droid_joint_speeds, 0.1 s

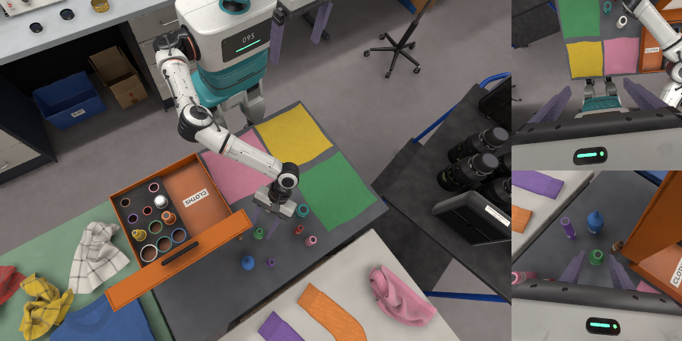R joints 97 18 -116 56 -102 82 105, 659 -297 923, 22 -48 -85, -91 -42 0, 55. L joints 151 -5 -113 45 -27 115 -128, 373 -9 1338, 0 0 -100, 0 -100 0, 128. Torso joints 362. Base. Camera 758 -439 1849, -29 26 -92, 58 81 5

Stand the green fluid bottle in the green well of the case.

[-0.13, -0.03, -0.02, -0.12, -0.04, -0.11, -0.02, 0.57, 0.00, 0.00, 0.00, 0.00, 0.00, 0.00, 0.00, 0.00, 0.000, 0.000, 0.000, 0.00]
